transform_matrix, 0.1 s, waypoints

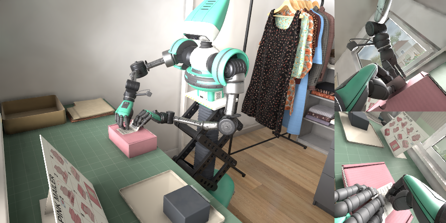R 532 5 849, -2 -1 -100, 78 62 -3, 0, tips 12 49 120, 20 49 125, 2 50 125, -13 51 122, -27 53 109. L 484 4 856, 90 12 -42, -42 -5 -91, 0, tips 16 -40 124, 22 -52 125, 4 -53 125, -12 -52 121, -27 -51 109. Base. Camera 991 1094 1440, -50 -77 -39, -85 53 3
right matrix: -0.623 0.782 -0.022 0.532 0.783 0.622 -0.015 0.005 0.002 -0.026 -1.000 0.849; gripper: 0.000; thumb: 0.012 0.049 0.120; index: 0.020 0.049 0.125; middle: 0.002 0.050 0.125; ring: -0.013 0.051 0.122; little: -0.027 0.053 0.109
left matrix: 0.128 -0.421 0.898 0.484 -0.992 -0.048 0.119 0.004 -0.007 -0.906 -0.424 0.856; gripper: 0.000; thumb: 0.016 -0.040 0.124; index: 0.022 -0.052 0.125; middle: 0.004 -0.053 0.125; ring: -0.012 -0.052 0.121; little: -0.027 -0.051 0.109
base: 0.000 0.000 0.000

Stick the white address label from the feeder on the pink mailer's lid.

right matrix: -0.629 0.777 -0.028 0.530 0.778 0.628 -0.029 0.001 -0.005 -0.040 -0.999 0.840; thumb: 0.014 0.056 0.114; index: 0.023 0.043 0.123; middle: 0.003 0.047 0.124; ring: -0.013 0.052 0.122
left matrix: 0.130 -0.416 0.900 0.485 -0.992 -0.049 0.121 0.004 -0.006 -0.908 -0.419 0.857; index: 0.022 -0.053 0.125; middle: 0.004 -0.054 0.124; ring: -0.012 -0.052 0.120
base: 0.001 0.000 0.000
